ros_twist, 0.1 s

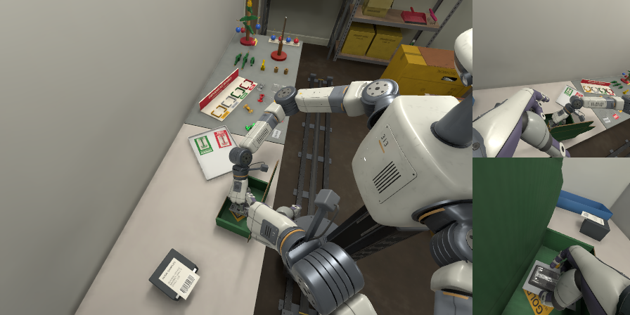R 471 -51 36, -32 14 -94, 40 91 0, 33, tips 15 14 124, 15 79 125, 7 45 63, -10 43 56, -22 42 51. L 443 109 430, -30 -66 -69, -94 32 10, 72, tips 15 12 123, 15 -106 124, 6 -43 74, -10 -40 66, -22 -39 60. Base. Camera 538 325 909, -2 -59 -81, -100 1 2

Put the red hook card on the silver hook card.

right_twist: {linear: {x: 0.000, y: 0.000, z: 0.000}, angular: {x: 0.00, y: 0.00, z: 0.00}}
right_gripper: {position: 0.034}
right_thumb: {thumb_x: 0.000, thumb_y: 0.000, thumb_z: 0.000}
right_index: {index_x: 0.000, index_y: 0.000, index_z: 0.000}
right_middle: {middle_x: 0.000, middle_y: -0.002, middle_z: 0.025}
right_ring: {ring_x: 0.000, ring_y: -0.003, ring_z: 0.020}
right_little: {little_x: 0.001, little_y: -0.003, little_z: 0.023}
left_twist: {linear: {x: 0.000, y: 0.000, z: 0.000}, angular: {x: 0.00, y: 0.00, z: 0.00}}
left_gripper: {position: 0.071}
left_thumb: {thumb_x: 0.000, thumb_y: 0.000, thumb_z: 0.000}
left_index: {index_x: 0.000, index_y: 0.000, index_z: 0.000}
left_middle: {middle_x: 0.000, middle_y: 0.000, middle_z: 0.000}
left_ring: {ring_x: 0.000, ring_y: 0.000, ring_z: 0.000}
left_little: {little_x: 0.000, little_y: 0.000, little_z: 0.000}
cmd_vel: {linear: {x: 0.000, y: 0.000}, angular: {z: 0.00}}
